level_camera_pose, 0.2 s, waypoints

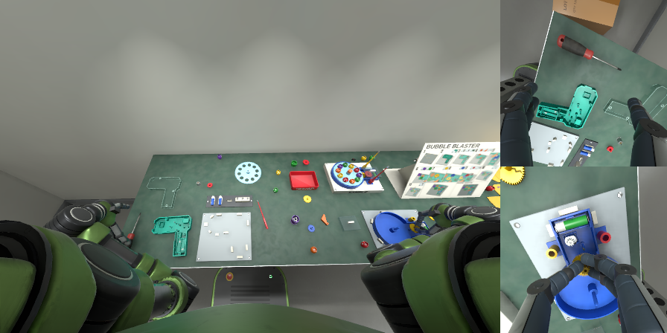R 745 750 210, -3 100 -9, -16 -9 -98, 0, tips 0 -8 145, 12 5 145, -12 12 146. L -481 651 193, 0 100 1, -34 -1 94, 126, tips 0 75 145, 12 -74 147, -12 -74 147. Base. Head 0 54. Camera 1565, 0 81 58, 100 0 0
R686687303497600491484491402000t500500500i500500500m500500500 L380663298500600501466499594126t500500500i500500500m500500500 B500500500 E500500

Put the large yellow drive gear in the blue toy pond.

R686689303497600491485491402000t500503499m500494497 L380663298500600500466500594126
